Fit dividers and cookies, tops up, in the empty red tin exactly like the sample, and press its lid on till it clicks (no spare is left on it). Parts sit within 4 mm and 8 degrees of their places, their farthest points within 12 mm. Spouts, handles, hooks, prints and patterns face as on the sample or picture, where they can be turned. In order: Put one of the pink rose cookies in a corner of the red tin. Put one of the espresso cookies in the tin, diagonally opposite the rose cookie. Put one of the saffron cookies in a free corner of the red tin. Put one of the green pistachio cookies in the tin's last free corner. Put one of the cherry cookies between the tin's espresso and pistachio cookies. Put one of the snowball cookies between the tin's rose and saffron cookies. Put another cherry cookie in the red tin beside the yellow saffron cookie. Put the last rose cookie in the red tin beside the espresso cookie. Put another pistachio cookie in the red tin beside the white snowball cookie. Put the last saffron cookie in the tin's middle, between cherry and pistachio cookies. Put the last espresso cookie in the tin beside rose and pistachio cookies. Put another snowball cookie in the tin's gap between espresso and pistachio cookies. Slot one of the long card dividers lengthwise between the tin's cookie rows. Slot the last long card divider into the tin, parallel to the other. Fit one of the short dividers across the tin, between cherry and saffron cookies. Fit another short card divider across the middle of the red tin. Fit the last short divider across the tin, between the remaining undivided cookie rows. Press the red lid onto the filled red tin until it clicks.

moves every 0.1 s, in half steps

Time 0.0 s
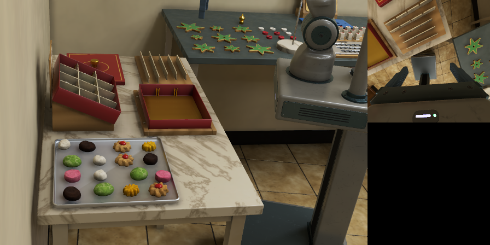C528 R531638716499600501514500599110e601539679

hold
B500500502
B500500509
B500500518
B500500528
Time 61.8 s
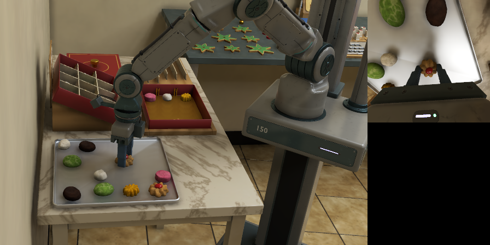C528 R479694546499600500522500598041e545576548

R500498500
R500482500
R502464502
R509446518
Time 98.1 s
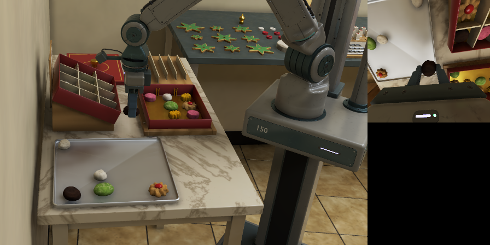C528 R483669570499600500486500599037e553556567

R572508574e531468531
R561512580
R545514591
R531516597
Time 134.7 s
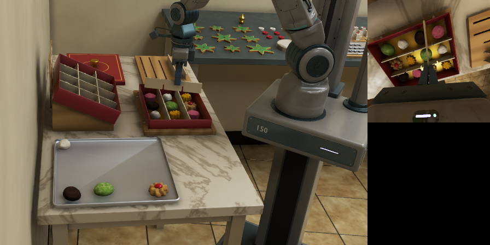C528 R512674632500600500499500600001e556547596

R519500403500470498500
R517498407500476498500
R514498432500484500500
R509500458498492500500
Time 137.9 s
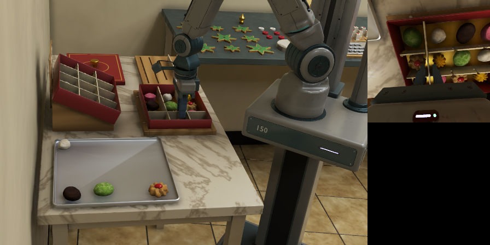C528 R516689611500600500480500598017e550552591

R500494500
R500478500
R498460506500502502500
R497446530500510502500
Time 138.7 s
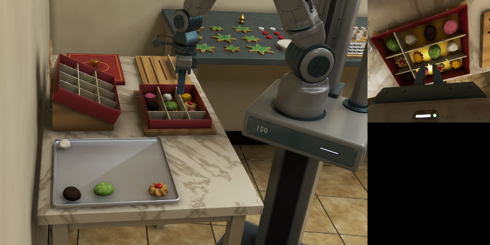C528 R514677629500600500503500600017e556548594

R493500580500536500500
R494500568500536500500
R494500560502538500500
R496500556502538500500
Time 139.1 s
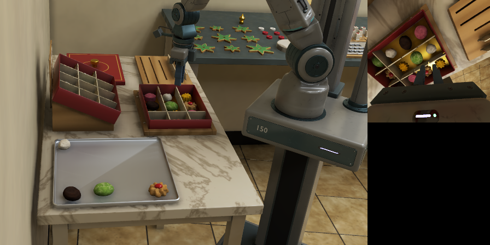C528 R513677644500600500530500595017e550551599

R494500554500538500500
R494500552500538500500
R496500550500538500500
R496500548500536500500
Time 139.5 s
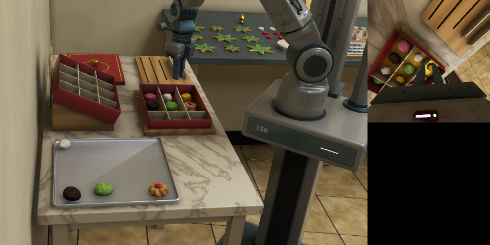C528 R512677655500600500555500583017e545554603

R496500550502538500500
R496500552502538500500
R494500552500538500500
R494500554500536502500
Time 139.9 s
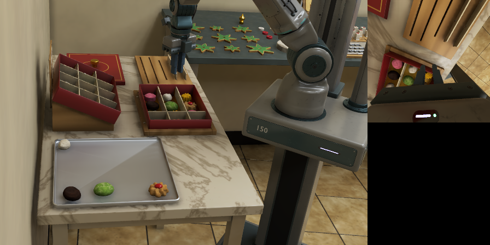C528 R511677667500600500577500564017e540559607

R494500558500536500500
R494500564500538500500
R492500572500538500500
R493500584500536500500
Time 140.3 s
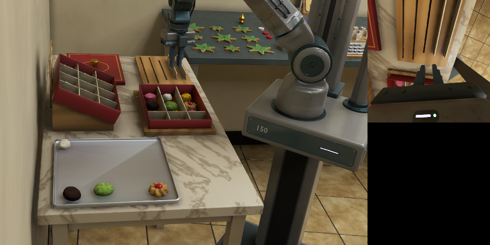C528 R510677681500600500591500541017e535565613

R491500594500534500500
R491500596500530502500
R491500588502522502500
R494500564502514500500
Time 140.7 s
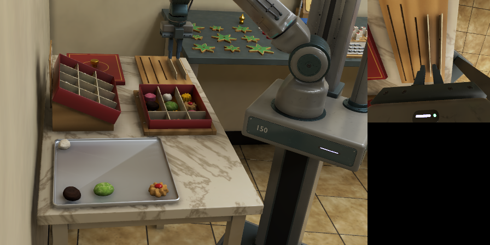C528 R508677701500600500598500522017e530574626

R497500538
R499500518500502500500
Re496508500
hold
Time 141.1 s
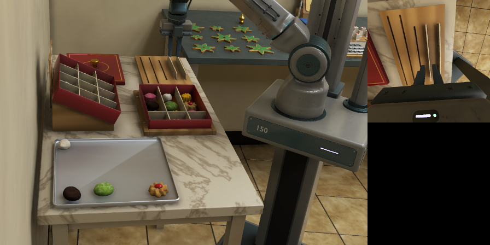C528 R508677704500600500598500520017e529577629

hold
R500498502
hold
R500500500
hold
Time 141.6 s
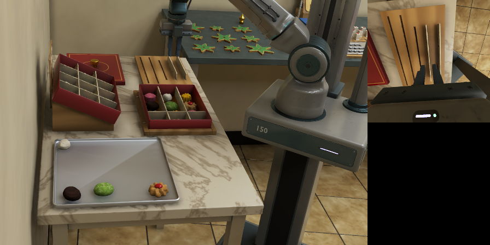C528 R508677704500600500598500520017e529578629

R500504500
R502516500
R504530500
R504542500
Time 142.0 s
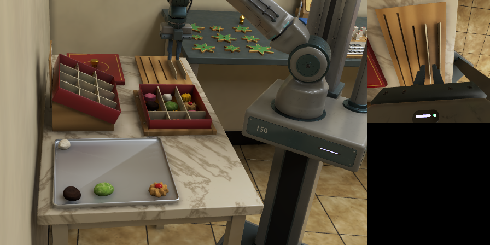C528 R508681704500600500598500520017e529579630

R504544500
R502538500
R500528498
R500514498
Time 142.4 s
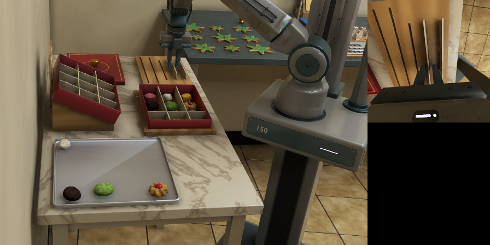C528 R508689704500600500598500520017e527583632

hold
hold
R500500500500500500492
hold
R500500500500500500495
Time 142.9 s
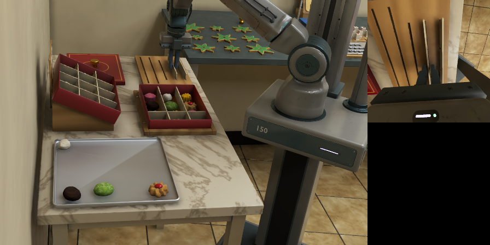C528 R508689704500600500598500520009e527583632

R500498500500500500496
R500498500500500500497
hold
hold
R500500500500500500497
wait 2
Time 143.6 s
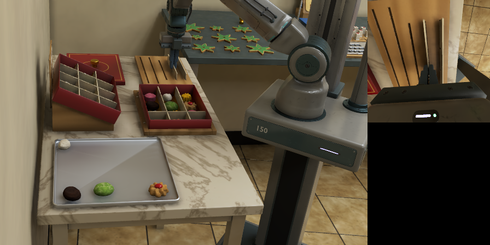C528 R508689704500600500598500520002e527583632

R500484500
R500464498
R501442484500492500500
R503432464500484500500
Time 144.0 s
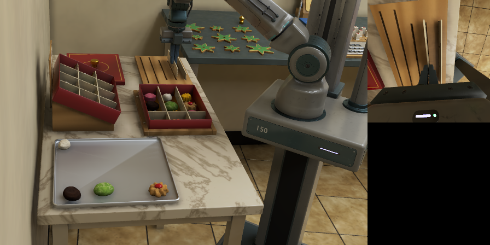C528 R508682703500600500597500522001e529579629

R504446438500476500500
R505470420500468500500
R505488422500464500500
R506496432500462500500e519466457
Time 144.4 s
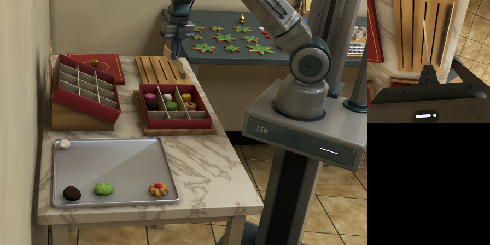C528 R509674688500600501590500543001e535567618

R504500442500462500500
R504500446500464498500
R504500452498464498500
R504498454498462500500
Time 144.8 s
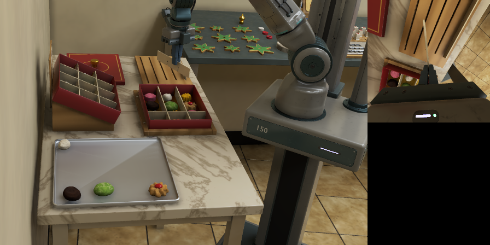C528 R510674676500600500575500566001e538561612

R503500456500462500500
R503500458500464500500
R503500458500464500500
R503500458500464500500
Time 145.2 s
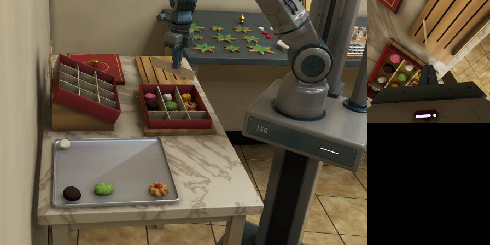C528 R511674667500600500554500584001e543557609

R503500458500464500500
R505500456500464500500
R502498454498462500500
R502500452500462498500
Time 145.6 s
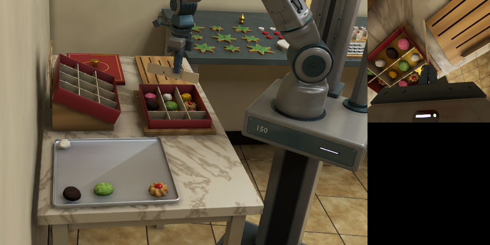C528 R511674658500600500529500596001e547553606

R504500450500464498500
R504500444500464500500
R506500436500464500500
R505500424500464500500
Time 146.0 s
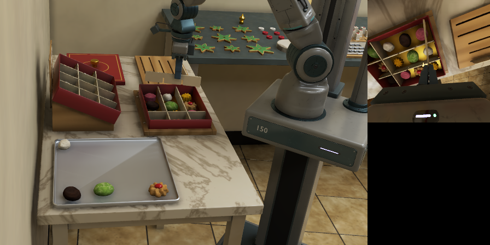C528 R512674645500600501502499600001e552550602

R505500416498468500500
R505498416498472500500
R506500434500482500500
R503500458500490500500
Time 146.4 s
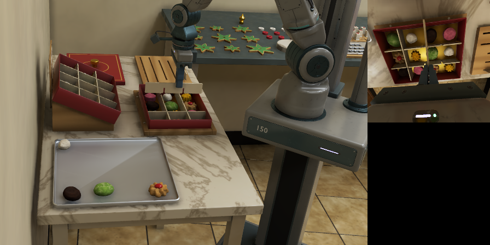C528 R513674629500600501481499598001e558546596

R501500480
hold
R500500498
hold
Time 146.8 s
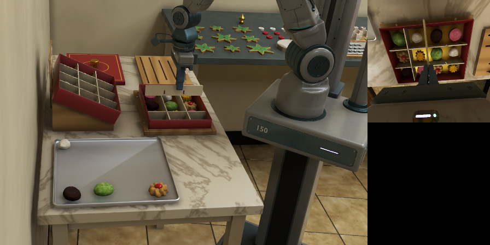C528 R513674626500600500480500598001e559546595

R500500500
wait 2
R500510498498500506500
R502518498498500512500
R502520500498500510500
